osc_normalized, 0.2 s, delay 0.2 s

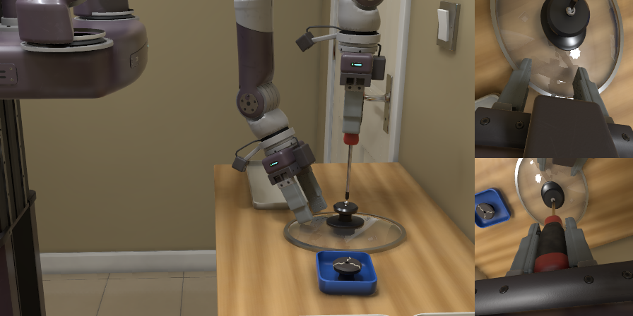R 504 -95 204, -2 1 -100, 22 98 1, 30. L 447 -59 31, 42 -28 -86, -53 -85 2, 56. Base. Camera 266 -1125 476, 4 95 -31, 100 -4 0

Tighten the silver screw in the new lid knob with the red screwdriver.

[0.001, -0.001, -0.002, 0.001, 0.002, 0.716, 1.00, 0.000, 0.000, 0.000, 0.000, 0.000, 0.000, -0.19, 0.000, 0.000, 0.000]
